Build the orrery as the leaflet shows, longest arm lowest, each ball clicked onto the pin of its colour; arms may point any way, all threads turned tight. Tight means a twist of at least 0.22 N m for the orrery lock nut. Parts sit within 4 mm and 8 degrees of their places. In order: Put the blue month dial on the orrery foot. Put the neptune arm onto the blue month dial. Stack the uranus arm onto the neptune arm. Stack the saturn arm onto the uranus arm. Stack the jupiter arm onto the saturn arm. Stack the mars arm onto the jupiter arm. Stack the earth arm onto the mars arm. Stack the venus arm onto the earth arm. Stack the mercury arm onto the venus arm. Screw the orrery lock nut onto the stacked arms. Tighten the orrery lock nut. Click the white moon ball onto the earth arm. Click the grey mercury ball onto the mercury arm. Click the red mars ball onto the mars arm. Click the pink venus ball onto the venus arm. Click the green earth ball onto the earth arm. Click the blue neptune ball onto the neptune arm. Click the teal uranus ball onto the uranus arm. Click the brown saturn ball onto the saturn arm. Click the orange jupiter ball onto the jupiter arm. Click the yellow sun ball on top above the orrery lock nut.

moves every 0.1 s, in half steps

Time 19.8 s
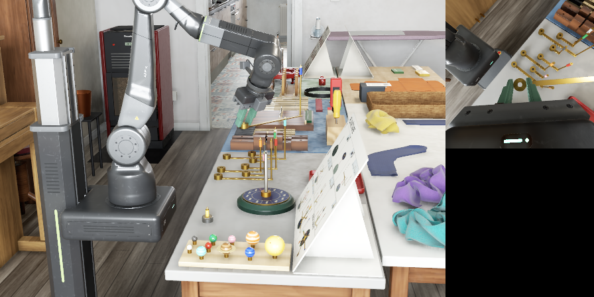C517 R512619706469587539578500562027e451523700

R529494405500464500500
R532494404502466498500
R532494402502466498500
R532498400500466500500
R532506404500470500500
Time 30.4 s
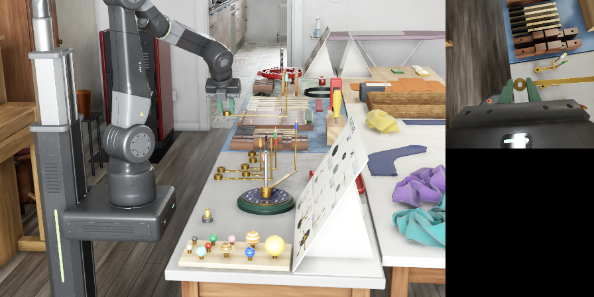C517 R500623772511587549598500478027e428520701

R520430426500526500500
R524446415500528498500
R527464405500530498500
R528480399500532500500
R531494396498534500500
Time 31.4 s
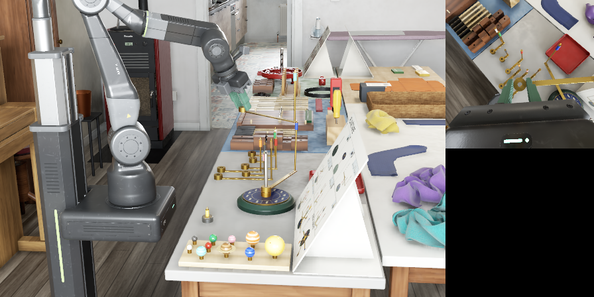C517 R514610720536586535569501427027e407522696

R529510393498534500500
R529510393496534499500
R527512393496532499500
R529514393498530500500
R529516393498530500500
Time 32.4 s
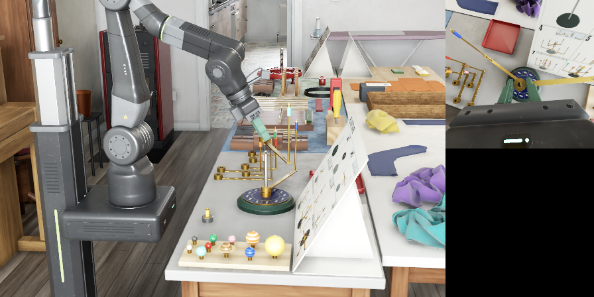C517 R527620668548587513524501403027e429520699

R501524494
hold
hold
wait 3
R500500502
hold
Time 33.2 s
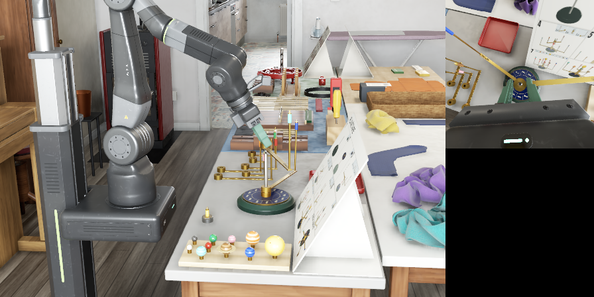C517 R527623667548587512524501403027e431521698

hold
hold
R500508500
R500518500
R500524500498502500500
R500530500
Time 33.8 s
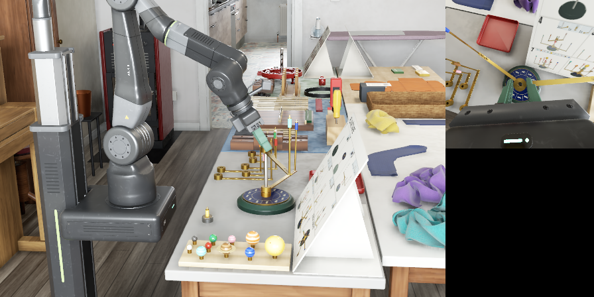C517 R527627667548587512523500403027e434521698

R500544500
R498560502
R498574502
R498578502
R498564502
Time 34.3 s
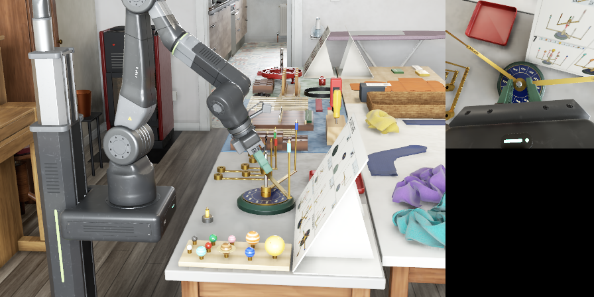C517 R527644667549587511523500403027e447523693

R498546502
R498532502
R498524500
R498512500
R498506502
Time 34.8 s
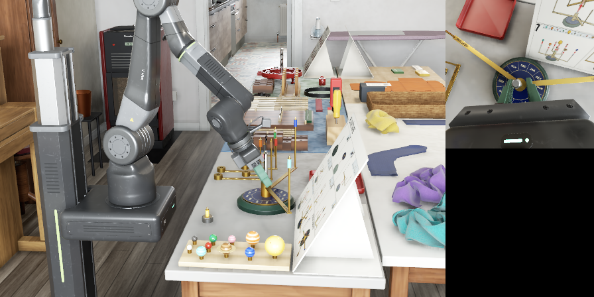C517 R527652667549586511523500403027e454524690

R498502502
R498498502
hold
R498498502
hold
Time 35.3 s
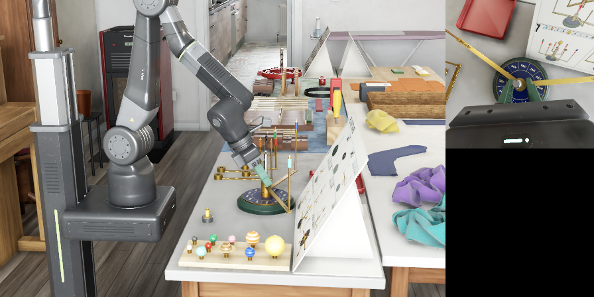C517 R527652667549587511523500403027e453524691

hold
R498500502500498500513
hold
R498500502500500500500
hold
hold
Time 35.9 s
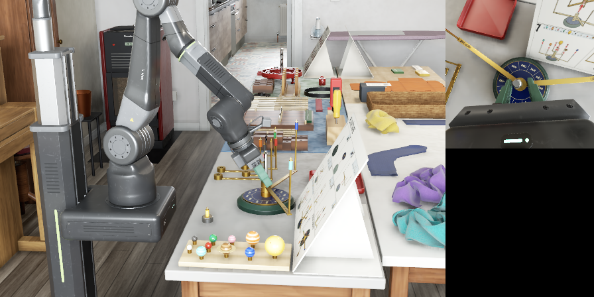C517 R527652667549587512523500403040e453524690

hold
hold
hold
R500478500
R500452500
R498422502
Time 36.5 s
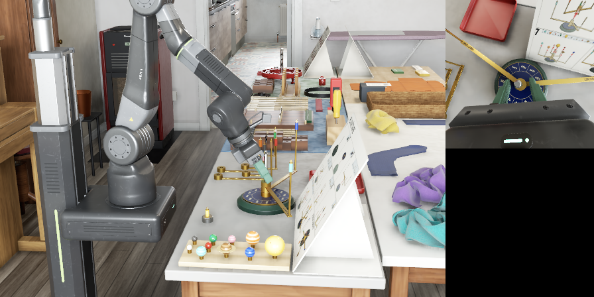C517 R527647667549587512523500403040e449523692

R497404504
R492398513500494500500
R483402528500488500500
R469424552500478500500
R458452572500468500500
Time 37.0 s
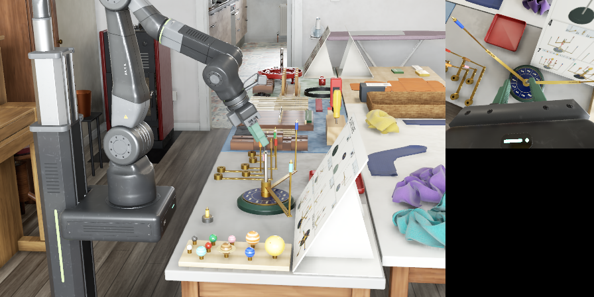C517 R523622674547587516532500405040e426520700

R453480580500462500500
R453500580502462500500
R455512578502462500500
R455514576502462500497
R454514574500462500500
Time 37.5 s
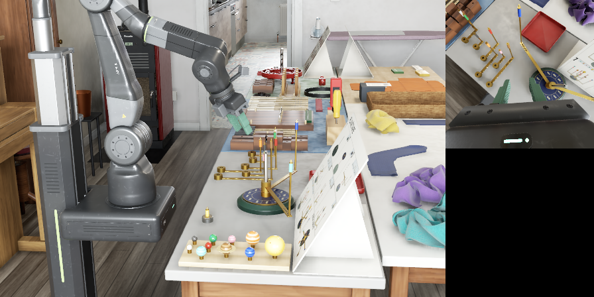C517 R511621695539587531563499422040e412521702

R454514574500464500500
R456516574502464500500
R456520574502462502500
R456532572502462502500
R457546568502462500500
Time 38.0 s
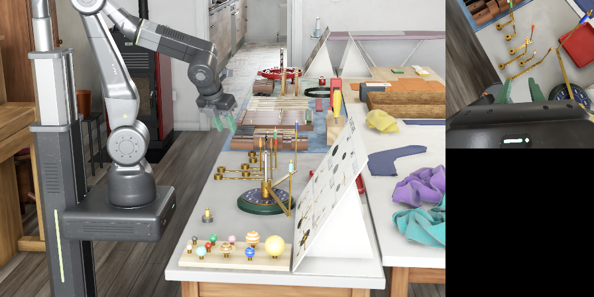C517 R499626714526587542585500448037e407522699

R463566557502464500500
R471584544500466500500
R481598527500476500500
R492600513
R497582504502498500500
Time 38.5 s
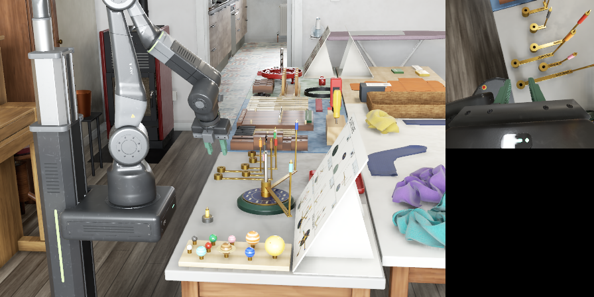C517 R492649725515587547595500470037e430520701

R498558498
R498528498500500500500
R498508500
hold
hold
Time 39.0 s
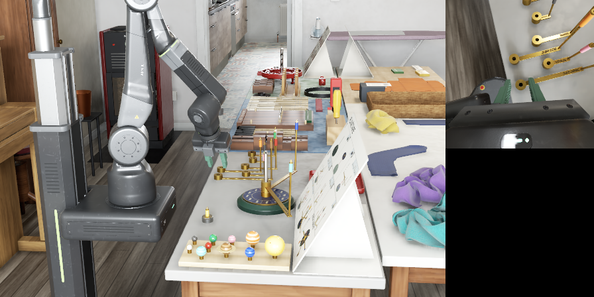C517 R492657725515587548596500470037e442522702

R502518500
R502534500
R502538498
R498530498
R498518500
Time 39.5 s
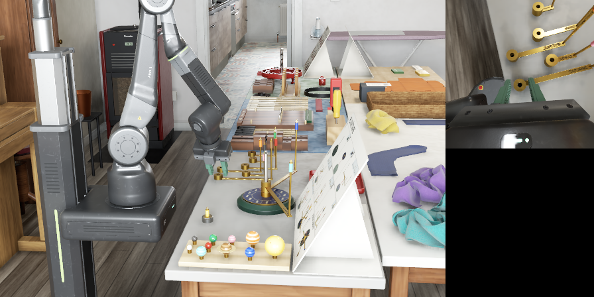C517 R492664725515587548596500470037e454524703

hold
hold
R500498500500500500478
hold
hold
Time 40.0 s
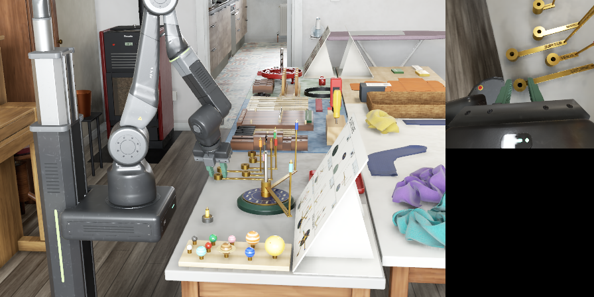C517 R492665725515587548596500470027e455524703

hold
hold
hold
R498476498
R500452498500498500500
R503432492500492498500
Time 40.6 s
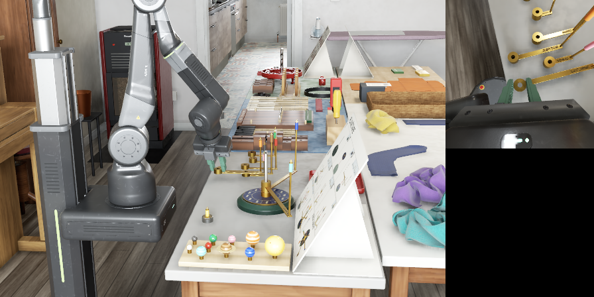C517 R492658725514587548596500472027e447522702

R508422485500484500500
R512428478500474500500
R514444474500466500500
R517456470500462500500
R519462471500462498500
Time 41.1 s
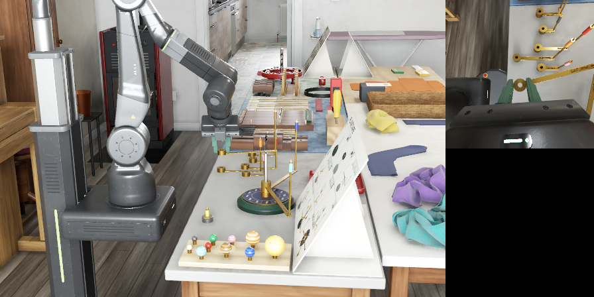C517 R496642718499587550600500500027e435521700

R519466469500464498500
R517468468500464500500
R517472468500462500500
R518474466500462500500
R518478466500464500500
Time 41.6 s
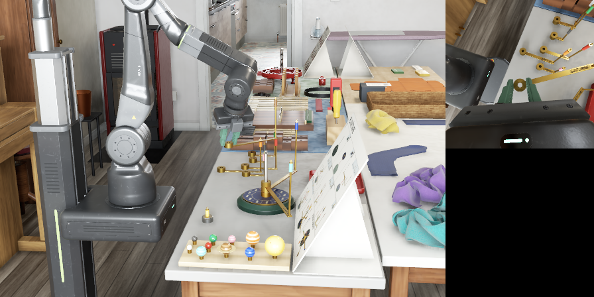C517 R500634710484587547595500532027e442521699

R520478467500464500500
R520480465500462500500
R518480464500462500500
R518482464500462500500
R518482464500464500500
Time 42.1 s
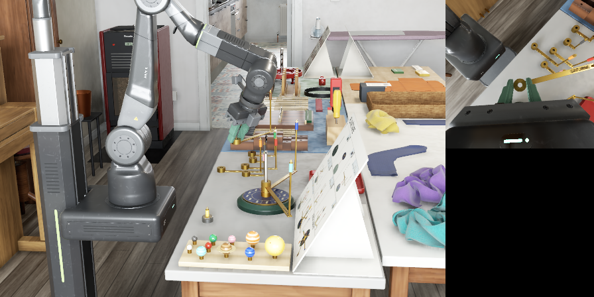C517 R506628699467587538575500566027e452523698

R520484465500464500500
R520484463500462498500
R520484463500462498500
R520484461500464500500
R522482461500464500500
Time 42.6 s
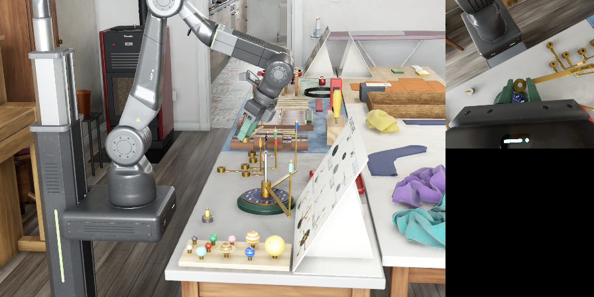C517 R512624688456587524548500588027e460526697

R523484459500462500500
R523484459500462500500
R525484457500464500500
R526484453500464500500
R526486452500462500500
